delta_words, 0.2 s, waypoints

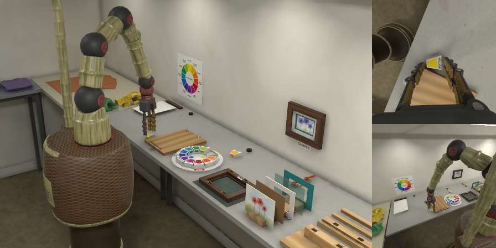R -207 973 2258, 0 100 1, 42 -1 91, 56. Base. Camera 1846, 0 38 92, 100 0 0

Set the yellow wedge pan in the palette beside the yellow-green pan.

R left 1 down 16 away 2 tipaway 0 close 10 B500500500
